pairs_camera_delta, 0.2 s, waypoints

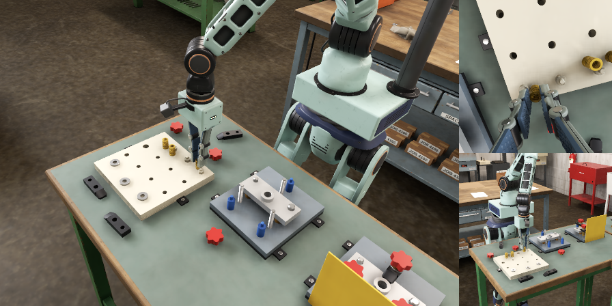R -79 10 943, -7 76 65, -66 -52 53, 16. Base. Camera 1543, 7 -76 -65

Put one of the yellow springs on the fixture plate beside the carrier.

position x=+2 y=-11 z=-11 grip=-16 | base forward=+0 left=+0 turn_left=+0.0
